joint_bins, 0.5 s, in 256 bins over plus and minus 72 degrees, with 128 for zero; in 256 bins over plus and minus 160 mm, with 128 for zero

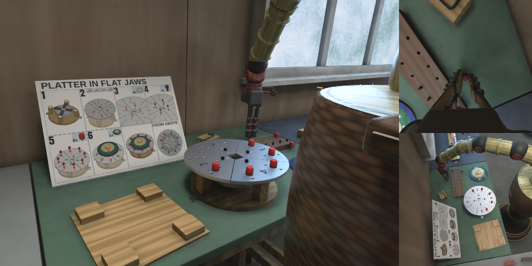R joints 20 76 5 52 0 47 -90, 766 -263 857, 0 0 -100, 94 -35 0, 16. Torso joints 409. Camera -98 412 1202, 85 -43 -32, -44 -90 3

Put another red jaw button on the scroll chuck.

126 108 132 145 128 128 123 26 128
